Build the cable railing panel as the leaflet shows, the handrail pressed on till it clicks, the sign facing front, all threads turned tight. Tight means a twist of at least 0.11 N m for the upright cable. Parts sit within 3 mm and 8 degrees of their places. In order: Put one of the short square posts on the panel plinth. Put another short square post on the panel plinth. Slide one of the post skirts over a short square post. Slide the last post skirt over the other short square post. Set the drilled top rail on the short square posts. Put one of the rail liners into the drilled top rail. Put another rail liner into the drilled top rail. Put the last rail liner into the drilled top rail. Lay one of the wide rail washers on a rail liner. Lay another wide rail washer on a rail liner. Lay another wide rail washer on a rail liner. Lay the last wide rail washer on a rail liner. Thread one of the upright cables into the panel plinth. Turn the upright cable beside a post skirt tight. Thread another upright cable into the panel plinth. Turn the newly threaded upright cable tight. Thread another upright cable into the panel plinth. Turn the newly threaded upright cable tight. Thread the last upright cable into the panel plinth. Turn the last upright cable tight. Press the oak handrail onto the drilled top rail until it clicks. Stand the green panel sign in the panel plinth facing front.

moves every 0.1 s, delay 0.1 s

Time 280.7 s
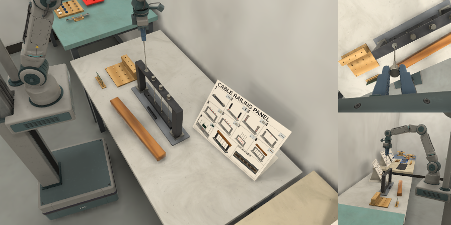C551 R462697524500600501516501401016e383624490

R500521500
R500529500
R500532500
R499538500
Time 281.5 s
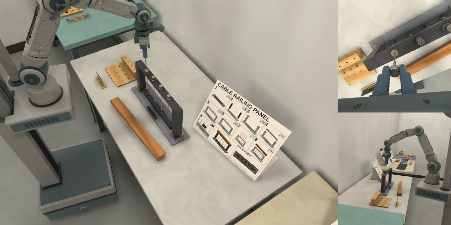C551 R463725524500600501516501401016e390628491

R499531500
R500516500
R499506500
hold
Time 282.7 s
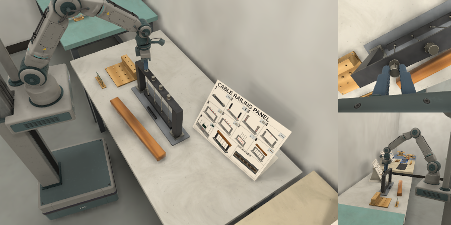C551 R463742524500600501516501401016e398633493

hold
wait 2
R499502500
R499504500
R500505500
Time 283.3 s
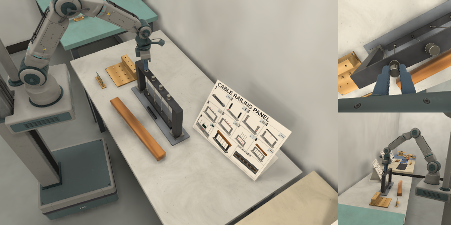C551 R463743524500600501516501401016e398634493

R500505500e501501505
R500505500
R500504500
R500504500
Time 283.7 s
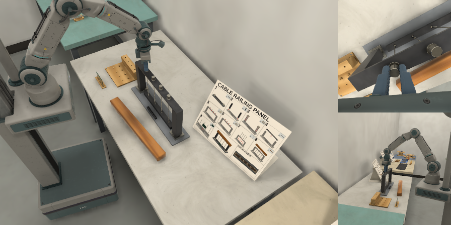C551 R463745524500600501516501401016e399634494

R500500500
hold
hold
hold
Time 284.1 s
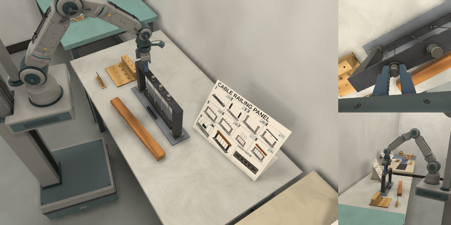C551 R463745523500600500516500401016e399634494

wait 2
R500500500500521500500
R499500501500543500500
R499500501500554500500
R499500501500555500500
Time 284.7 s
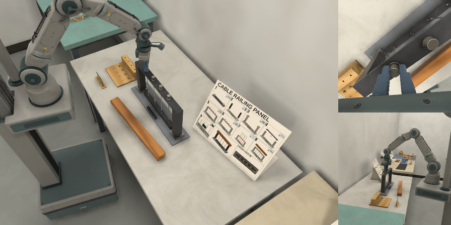C551 R463745524500600500487500401016e398634496

R500500501500555500500
R500500501500554500500
R500500501500554500500
R500500501500554500500e494501519
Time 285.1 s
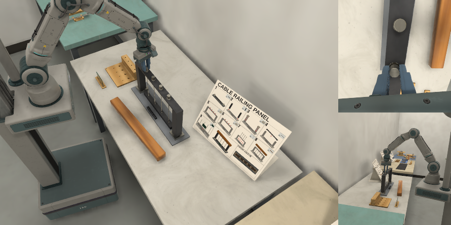C551 R463745524500600500420500440016e396634502

R500500501500554500500
R500500501500554500500
R500500501500555500500
R500500501500555500500
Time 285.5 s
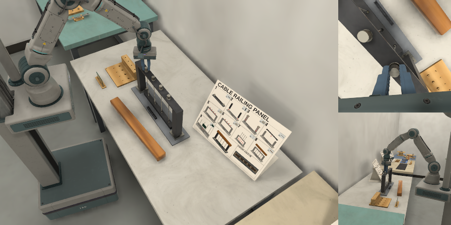C551 R463745524500600500401500514016e394635509

R500500501500554500500
R500500501500554500500
R500500501500554500500e495505519
R500500500500554500500
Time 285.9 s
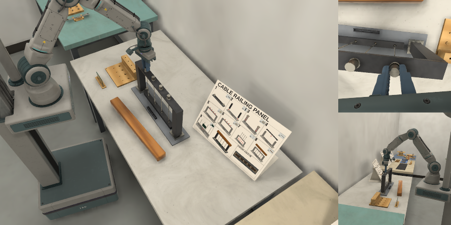C551 R463745524499600500440499580016e392636515

R500500500500555500500
R500500500500555500500
R500500500500554500500
R500500500500554500500
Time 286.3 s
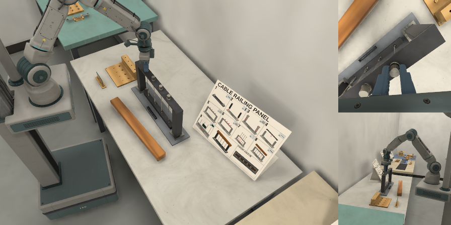C551 R463745524499600501515499599016e391639523

R500500500500554500500e495510520
R500500500500555500500
R500500500499555500500
R500500500499554500500
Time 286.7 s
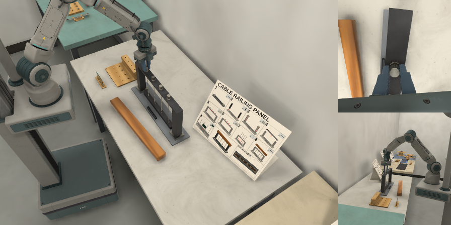C551 R463745524499600502581500559016e389642530

R500500500500554500500
R500500500500554500500
R500500500500554500500
R500500500500555500500e496515520
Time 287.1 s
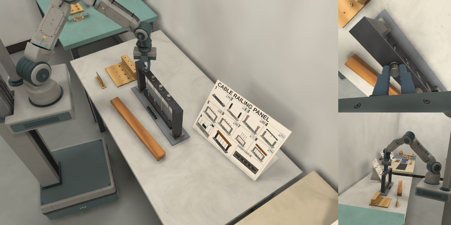C551 R463745524499600502599501485016e387647537

R499500500500555500500
R499500500500554500500
R499500500500554500500
R499500500499551500500
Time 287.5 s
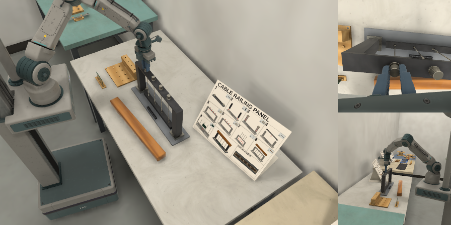C551 R463745524500600502559502419016e385652545

R499500500499533500500
hold
R500500500500502500500
hold
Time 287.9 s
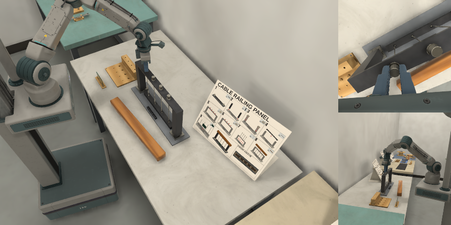C551 R463745524500600502514502401016e384656549

R500500500500500500512
hold
hold
hold
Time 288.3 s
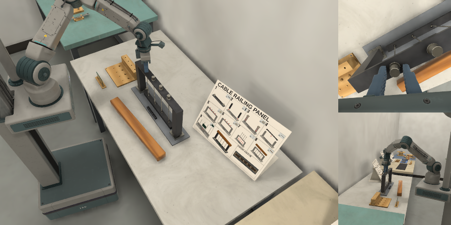C551 R463745524500600502514502401028e385656548

R500500499500495500500
R500500499500475500500e500495496
R500500499500454500500
R500500500500442500500
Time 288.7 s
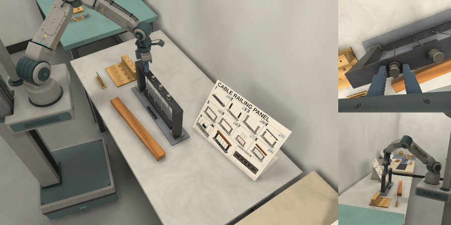C551 R463745524500600502537502407028e385656548

R500500500500440500500
R500500500500439500500
R500500500500439500500e504486482
R501499500500440500500
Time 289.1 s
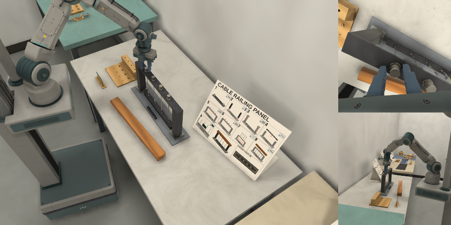C551 R463745524500600502595501468028e386648540

R500500500500440500500
R500499500500439501500
R500500500500439501500
R501500501500440500500e504491483
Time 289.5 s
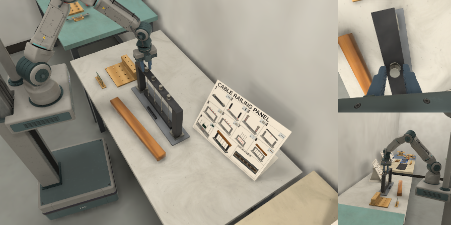C551 R463745524499600501585501552028e388643532

R500500500500440500500
R499499500500440500500
R500499500500440500500
R500500500500439500500
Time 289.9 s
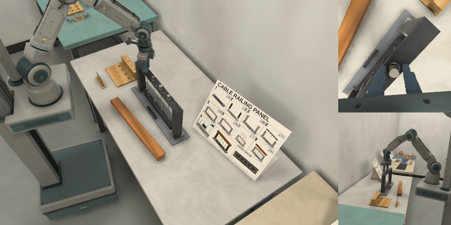C551 R463745524499600500515500599028e390639524

R500500501500439500500e504495484
R500500500500440500500
R500500500500440500500
R499500500500440500500
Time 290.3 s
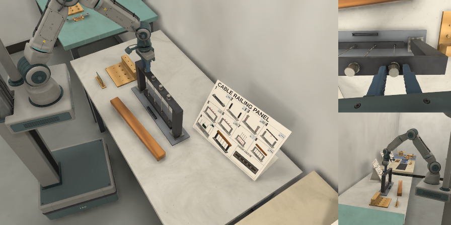C551 R463745524500600500434500575028e392636516

R499500500499440500500
R499500500499439500500
R500499500500439501500e504498485
R500499499500440501500
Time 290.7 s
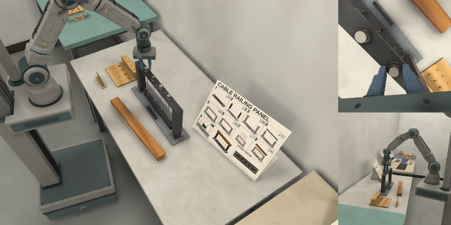C551 R463745524500600499400500496028e394635509

R500500500500440500500
R500500500500440500500
R500500499500440500500
R500500499500440500500
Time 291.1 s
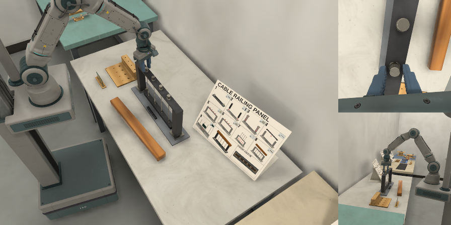C551 R463745524500600500438500421028e396634502

R500500499500440500500e505501485
R500500500500442501500
R500500500500446501500e510504473
R500500500500463500500e510504472
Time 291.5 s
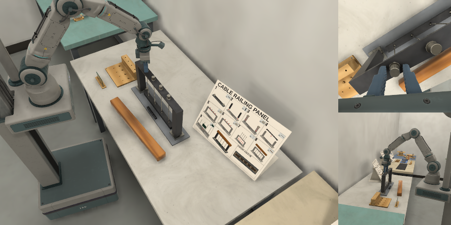C551 R463745524500600500518500402028e399634495

R501499498501483499500
hold
hold
R500500501500501501479
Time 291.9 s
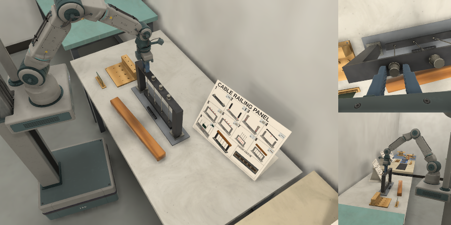C551 R463745523500600500542500409028e401635487

R500500500500505501500e503502496
R499500501500523500500
R499501501500544500500
R499501501500555500500
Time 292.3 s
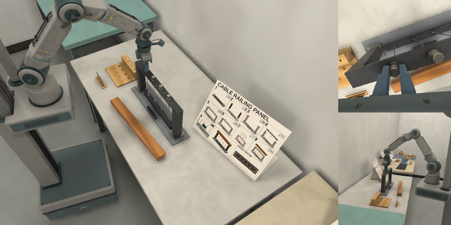C551 R463745523500600500521500402016e402635487

R499501501500557500500
R499501501500557500500
R499501501500557500500
R499501501500557500500
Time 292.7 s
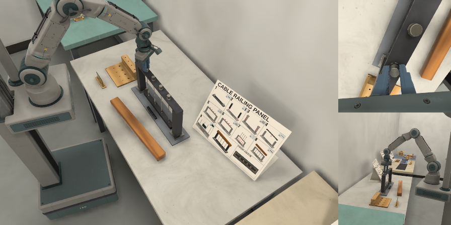C551 R463745523500600500443500418016e399634494

R499501501500557500500
R500501501500557500500
R500501501500557500500
R500501501500557500500
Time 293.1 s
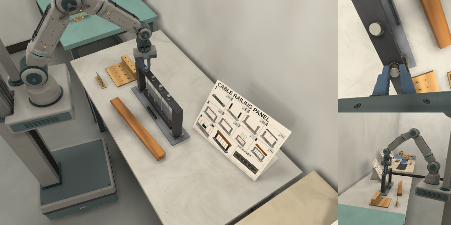C551 R463745524500600499401500485016e397634500

R500501501500557500500
R500501501500557499500
R500501501500557499500
R500501501500557500500
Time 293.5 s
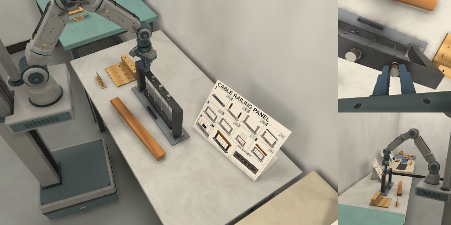C551 R463745524500600499422500562016e395635506

R500501501500557500500
R500501501500557500500
R500501501500557500500
R500501501500557499500
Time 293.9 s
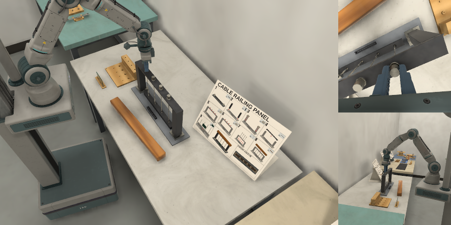C551 R463745524499600500492500600016e394636512

R500501501500557499500e494506520
R500501500500557500500
R500501500500557500500
R500501500500557500500
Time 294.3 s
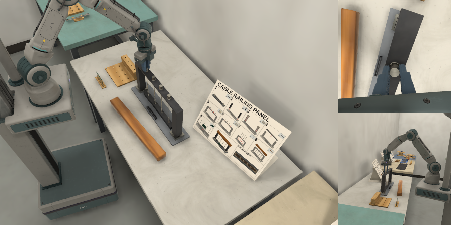C551 R463745524499600501568500573016e391638520

R500501500500557500500
R500501500500557500500
R500501500500556500500
R500501500500556500500
